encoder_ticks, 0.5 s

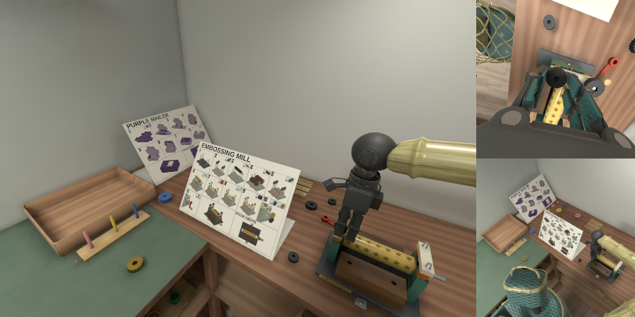R joints 116 28 75 111 111 80 -12, 635 23 164, -1 1 -100, 100 -1 -1, 39. Torso joints 594. Base. Camera 126 49 598, 74 48 -47, 55 -84 0
3365,2367,2897,3308,3310,2954,1914,39,594,0,0,2048

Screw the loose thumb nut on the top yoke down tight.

3362,2332,2907,3298,3311,2949,1942,39,593,0,0,2048
